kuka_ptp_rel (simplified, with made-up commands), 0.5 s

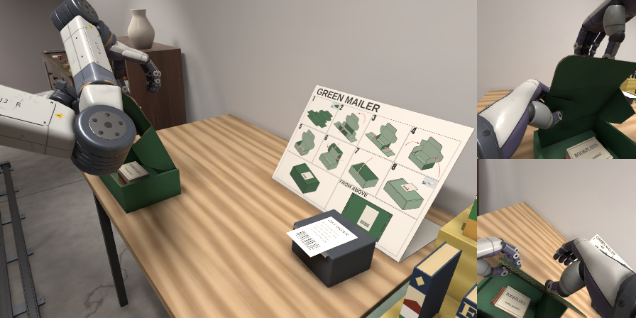R joints 61 22 -49 117 30 -109 56, 544 -67 1074, 11 0 -99, 99 3 11, 48, tips 15 16 124, 21 78 125, 4 79 125, -12 79 122, -27 82 109. L joints 24 36 -45 114 24 -26 64, 541 7 964, 23 -79 -57, -90 6 -44, 3, tips 15 -40 122, 21 -59 125, 4 -58 123, -13 -57 121, -28 -57 109. Torso joints 714. Base. Camera 209 -900 1293, 56 70 -44, 78 -63 0

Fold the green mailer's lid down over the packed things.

R: PTP_REL {A1 -2.78, A2 1.06, A3 -2.01, A4 4.71, A5 -1.30, A6 -1.05, A7 3.06}
R: GRIP(49.5)
R: SET_thumb({thumb_x -0.3, thumb_y -1.0, thumb_z -0.1})
L: PTP_REL {A1 -0.01, A2 0.02, A3 0.03, A4 0.01, A5 0.06, A6 0.01, A7 -0.04}
L: GRIP(0.0)
L: SET_thumb({thumb_x -0.2, thumb_y -1.3, thumb_z 0.1})
L: SET_index({index_x -0.5, index_y -1.1, index_z 0.6})
L: SET_middle({middle_x 1.0, middle_y 0.1, middle_z -0.6})
L: SET_ring({ring_x -0.1, ring_y -2.0, ring_z 0.5})
